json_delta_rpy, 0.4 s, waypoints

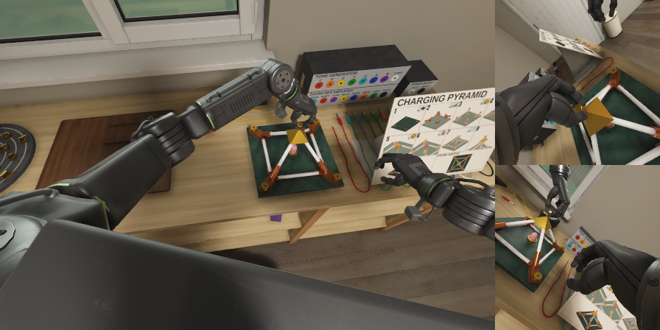R 453 -279 193, 31 14 -94, 86 39 34, 20, tips 12 23 104, 20 56 105, 6 55 105, -8 34 56, -18 33 50. L 578 -55 182, 0 -1 -100, -31 95 0, 9, tips 13 -27 104, 21 -47 105, 5 -51 105, -8 -36 47, -18 -35 43. Base. Head 12 60. Camera 119 12 695, 49 11 -87, 21 -98 0

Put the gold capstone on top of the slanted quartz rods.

{"right": {"position": {"x": 0.1, "y": 0.1, "z": 0.0}, "thumb": {"thumb_x": 0.0, "thumb_y": -0.9, "thumb_z": 0.5}, "index": {"index_x": 0.0, "index_y": 0.6, "index_z": 0.5}, "middle": {"middle_x": 0.0, "middle_y": -0.1, "middle_z": 0.0}, "ring": {"ring_x": 0.0, "ring_y": 0.0, "ring_z": 0.1}, "little": {"little_x": -0.2, "little_y": 0.2, "little_z": -0.4}}, "left": {"position": {"x": 0.0, "y": -0.3, "z": 1.2}, "grip": 0.18, "thumb": {"thumb_x": -0.1, "thumb_y": 2.8, "thumb_z": 0.3}, "index": {"index_x": 0.1, "index_y": -2.4, "index_z": 0.2}, "middle": {"middle_x": 0.0, "middle_y": -2.4, "middle_z": 0.2}, "ring": {"ring_x": -0.1, "ring_y": -0.1, "ring_z": -0.2}, "little": {"little_x": 0.5, "little_y": 0.7, "little_z": 0.6}}}
